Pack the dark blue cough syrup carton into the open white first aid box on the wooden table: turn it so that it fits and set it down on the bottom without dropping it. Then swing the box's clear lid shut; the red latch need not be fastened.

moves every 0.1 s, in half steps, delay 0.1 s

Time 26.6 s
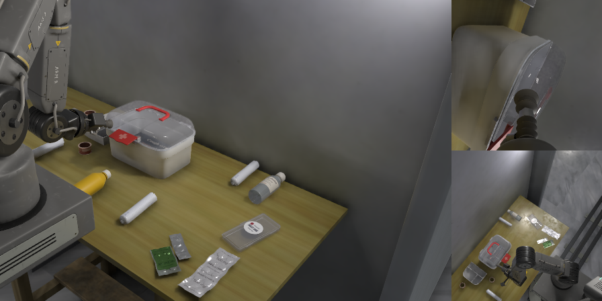C531 R432648525554537575471424558040e419544485

R496452493478500515500
R499438496473500518500
R499430499468500519500
R499432499471500519500
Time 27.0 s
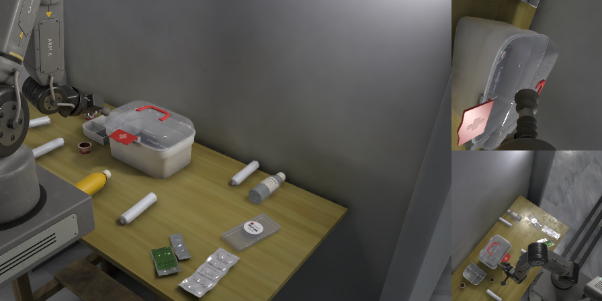C531 R432637523549556567480432571040e419528471

R500440500474500519500
R500456500480500514500
R499472501487500510500
R499488501
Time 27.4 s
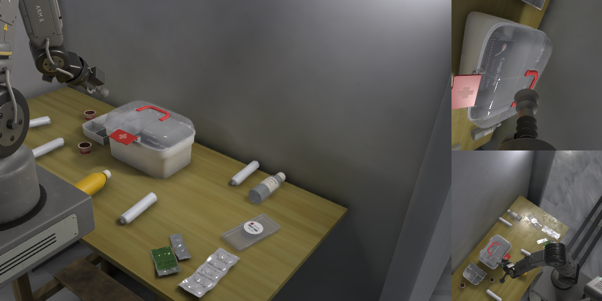C531 R431625523541571557487443581040e415515451

hold
hold
hold
R500500500
